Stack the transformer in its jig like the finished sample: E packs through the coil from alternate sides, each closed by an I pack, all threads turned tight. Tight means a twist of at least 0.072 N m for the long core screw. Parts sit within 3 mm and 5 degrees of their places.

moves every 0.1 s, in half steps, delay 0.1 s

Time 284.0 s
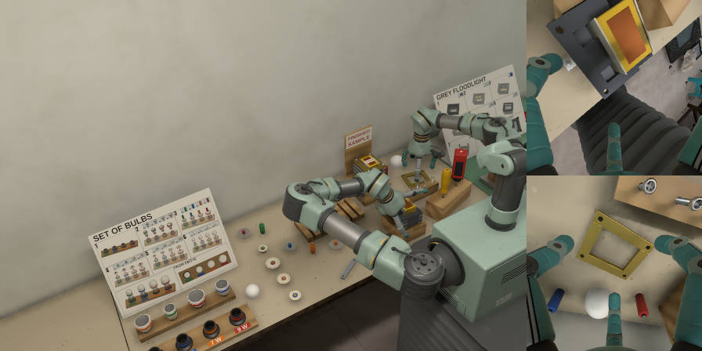C539 R617822630500600500402500479101t500442647i550529647m450529647e664749578 L586804546545587522578450538142t500612626i561465646m439465646e500733501

L540498504
L529498513
L517498511i499500501
L510498507i499501501
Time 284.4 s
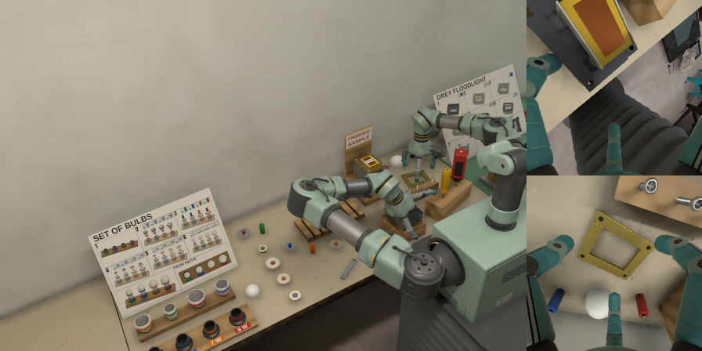C539 R617823630500600500402500479101t500442647i550529647m450529647e664749578 L590804547545587522578450538142t500612626i562464646m439465646e504734504

Li498501502
L503498500i498503502
Li499503501
L500498497i499504500
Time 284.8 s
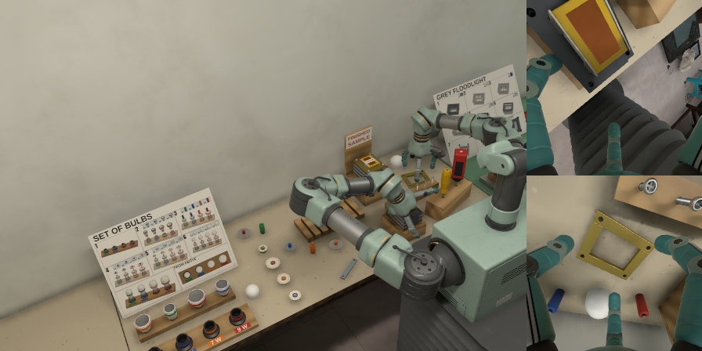C539 R617823630500600500402500478101t500442647i550529647m450529647e664749578 L591804548545587522578450538142t500612626i561464648m439465646e504734505

L494498495i500504499
L488498492i500504498
L487498491i501503498
L491498492i501500498
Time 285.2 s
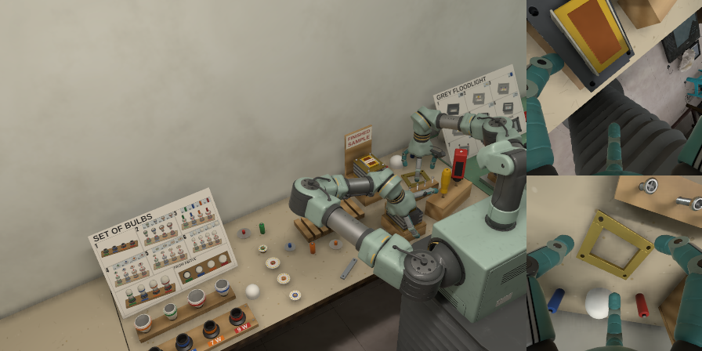C539 R617823630500600500402500479101t500442647i550529647m450529647e664749578 L590804548545587522578450538142t500612626i561468646m439465646e503734504

Li501497500
hold
Li500498501
hold
